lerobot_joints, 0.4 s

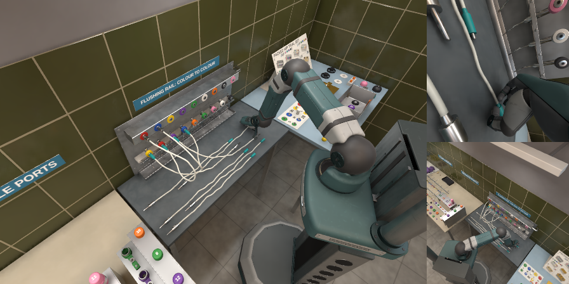R joints 54 72 95 -33 -42, 399 -487 -1, -17 -45 -88, 93 -37 1, 7, tips 17 31 106, 18 62 107, 6 43 74. Torso joints 790. Base. Camera 334 516 983, 18 -63 -75, -96 -28 1
{"j1.pos": 54.1, "j2.pos": 71.7, "j3.pos": 95.2, "j4.pos": -32.9, "j5.pos": -42.0, "grip.pos": 7, "thumb_x.pos": 17.2, "thumb_y.pos": 31.4, "thumb_z.pos": 106.2, "index_x.pos": 17.9, "index_y.pos": 62.5, "index_z.pos": 107.3, "middle_x.pos": 6.5, "middle_y.pos": 43.5, "middle_z.pos": 74.0, "t1.pos": 790.0, "forward.pos": 0.0, "left.pos": 0.0, "turn_left.pos": 0.0}

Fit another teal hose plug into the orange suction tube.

{"j1.pos": 54.0, "j2.pos": 71.8, "j3.pos": 95.2, "j4.pos": -32.7, "j5.pos": -42.1, "grip.pos": 0, "thumb_x.pos": 17.3, "thumb_y.pos": 35.4, "thumb_z.pos": 106.2, "index_x.pos": 18.0, "index_y.pos": 57.0, "index_z.pos": 107.8, "middle_x.pos": 6.5, "middle_y.pos": 43.6, "middle_z.pos": 74.2, "t1.pos": 789.7, "forward.pos": -0.1, "left.pos": 0.0, "turn_left.pos": 0.0}
